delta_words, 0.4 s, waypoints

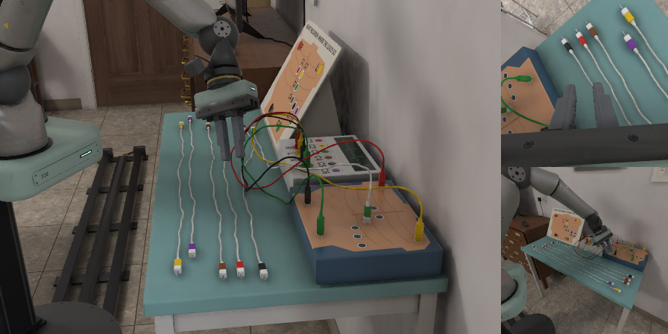R -44 403 1011, 10 83 -55, -88 33 34, 19. Base. Camera 567, -1 39 92, 100 3 0

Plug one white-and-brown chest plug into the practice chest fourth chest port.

R left 25 down 53 near 83 tipnear 13 ccw 17 tipleft 16 B500500500
